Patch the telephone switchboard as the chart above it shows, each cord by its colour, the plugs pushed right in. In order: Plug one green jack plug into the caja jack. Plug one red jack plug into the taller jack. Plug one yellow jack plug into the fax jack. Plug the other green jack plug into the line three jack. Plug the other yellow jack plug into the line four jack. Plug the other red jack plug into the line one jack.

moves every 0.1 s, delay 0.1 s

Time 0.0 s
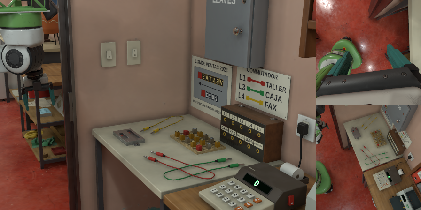C516 R377620672506599514594489534094e295568638

hold
B501495500
B503483500
B506469500
B508457500
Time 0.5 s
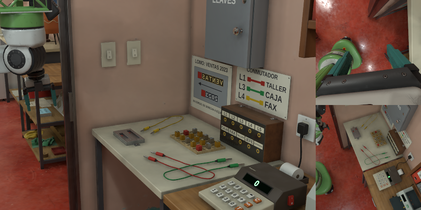C516 R381621668506599514594489534094e298568636

B509451500
B509450500
B508455500
B507466500
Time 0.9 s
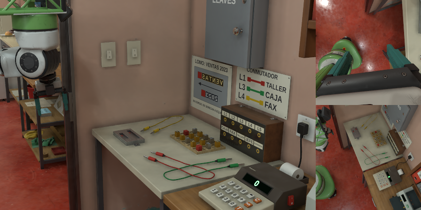C516 R396620652506599514594489534094e312568621

B504480500
hold
hold
hold
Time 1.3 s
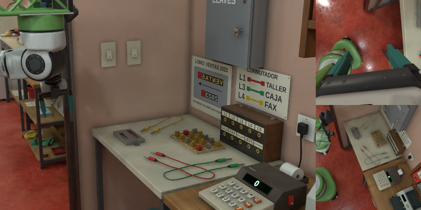C516 R401620647506599515594490534094e319568614

hold
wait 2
B500500500
R501500501
R503500502501501500500
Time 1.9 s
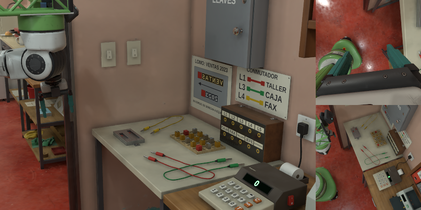C516 R401620647506599514594489534094e319568614

R505501503501502501500
R507502504501502501500
R509503506501503501500
R511503508502504501500
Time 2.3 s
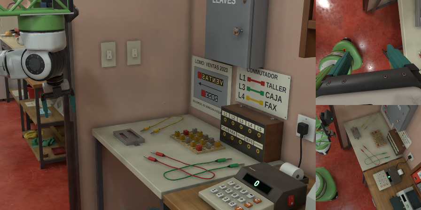C516 R403621648505599515594490532094e321568618

R513503509502504501500
R516503509503505501500
R519504509503506502500
R522504510504506502500
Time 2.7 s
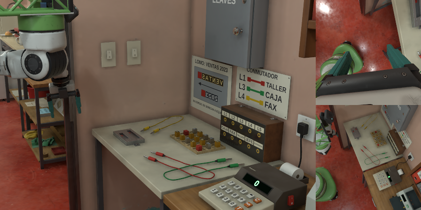C516 R409622652505598518596491525094e325569627

R525504511504507501500e521498534
R527505510505507501500e524497535
R530505509505508501500
R533505508505508501500
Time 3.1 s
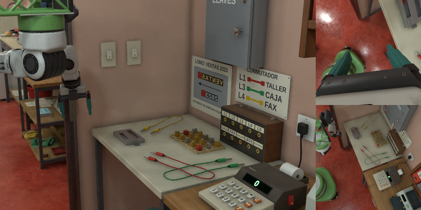C516 R419625656504597524598492515094e334569641

R536505507505509500500e536500536
R539505505506509500500
R541505503507510500500
R543505501507510499500e544501532
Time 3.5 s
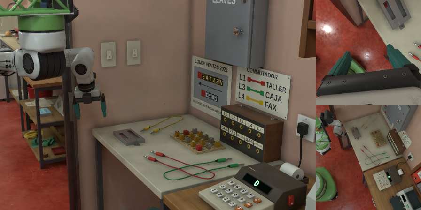C516 R432627659507595529600492504094e349569657

R545505498506510498500e548499529
R547504494506511498500e551500527
R548504490507512498500e555502524
R547504488508512499500e557501522
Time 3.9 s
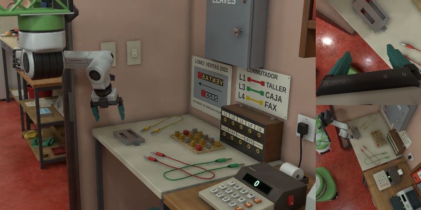C516 R453629658514592537599491486094e369570670

R545503485508513499500e558499517
R544501482508514499500e557497513
R544501479509515499500e559498509
R544501477509515498500e560498504
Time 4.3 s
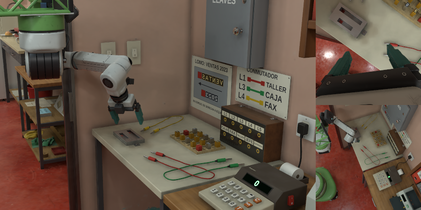C516 R470631653522587543595492469094e394569677

R542500474508514497500e558498500
R540499471508514497500e557497497
R538499468507514497500e556498492
R536499467507513496500e553498490
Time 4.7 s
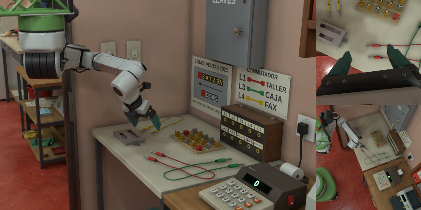C516 R490631641535580548584495447094e420569677

R533498466507513496500e551497487
R531497466507513496500e547497486
R528497465506513496500e544497483
R525497465506512495500e541498482
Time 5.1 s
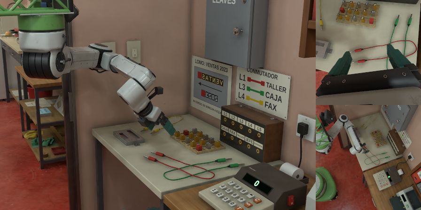C516 R505630627549573548572497431094e442568671

R522496466505511495500e537499480
R519496467505510496500e535498480
R517496469504509496500e531498480
R515497471503509496500e527496480
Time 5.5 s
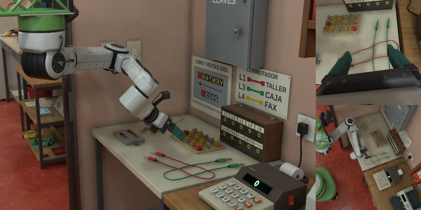C516 R514629612561566545560499420094e458567663

R512497474503508497500
R510497476503507497500
R508498479502506497500
R506498483501505498500
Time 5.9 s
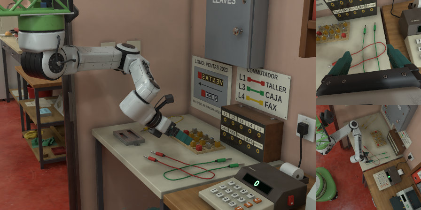C516 R520628601569560540550500414094e468566656

R504498487501503498500
R503498490501502498500
Re505498495
R500499498500501500500
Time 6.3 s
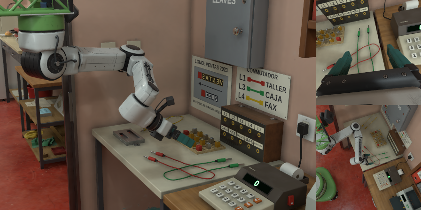C516 R522627595573558537546500411094e472566652

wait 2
R500500500
hold
B501500500
B506501500
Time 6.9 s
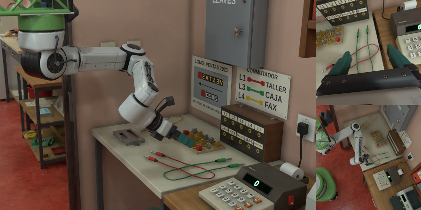C516 R522627594573557537545500411094e473566651

B512502500
B517502500
B522503499
B527504499
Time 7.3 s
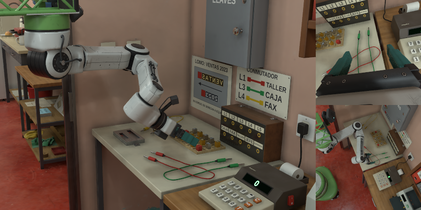C516 R527627598573557537545500411094e476566655

B531504499
B534504499
B537505499
B538505499
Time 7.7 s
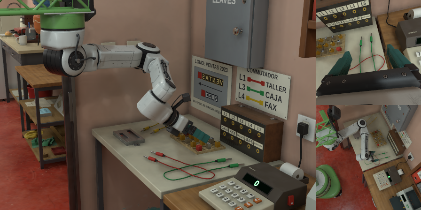C516 R538627607573557536544500410094e487566663

B537505499
B536505500
B534505500
B531504499
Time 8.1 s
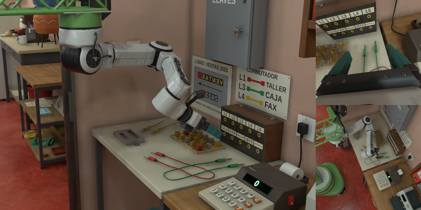C516 R550627618573557536544500410094e500566674

B527503499
B522503499
B517503500
B511502500
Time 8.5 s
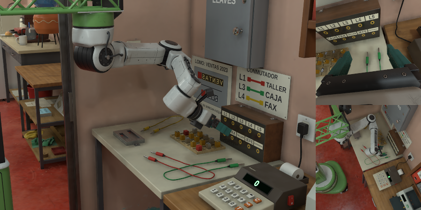C516 R558627625574557536544500410094e509566681

hold
hold
hold
hold
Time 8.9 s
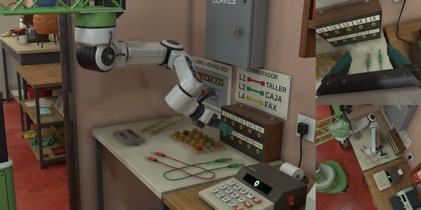C516 R560627626574557536544500410094e511566683

R497507501500501500460
R494516502500503501460
R491525504499504502460
R489530505499505502500
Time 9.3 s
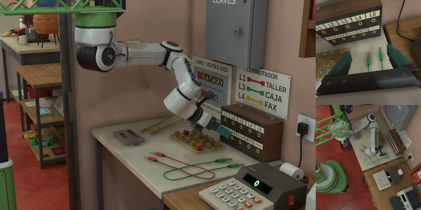C516 R558632627574558534542500409092e510567684

R487533505499506502460
R487532504499506502460
R489527504499505501463
R492520503500503501500
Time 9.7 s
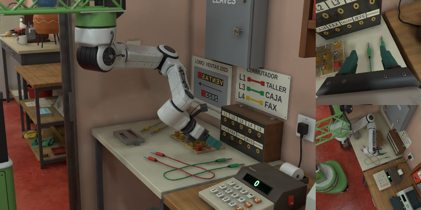C516 R554644628575560528535500406060e505572687

R496511501500502501500
hold
hold
hold
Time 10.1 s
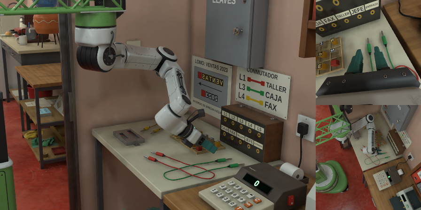C516 R552649629575561525532500405032e504574688

hold
R508507503
R516514506
R519518507
R518519507
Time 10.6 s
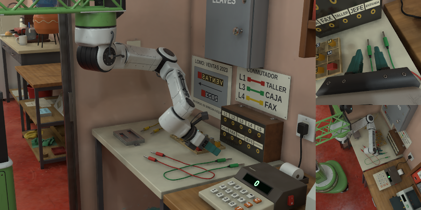C516 R556653631575561525532500405032e504575688

R513519505
R508517503
R504510501
hold
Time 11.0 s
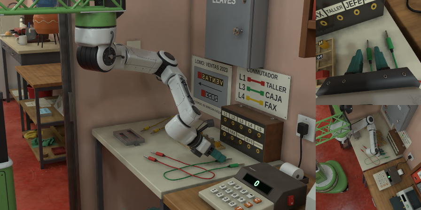C516 R561661633575561525532500405032e504578687

R500500500
R500500500500499500468
hold
hold
hold
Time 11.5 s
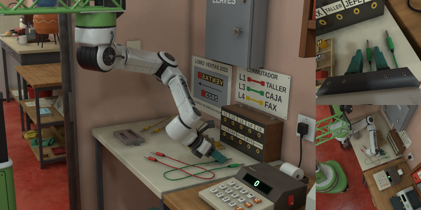C516 R561661633575561526533500405032e504579686

hold
hold
hold
hold
R497489499
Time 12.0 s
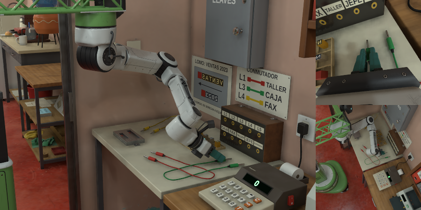C516 R561661633575561526533500405013e504579686

R495477500
R493466505
R491462514500499500500
R491467530500497500500
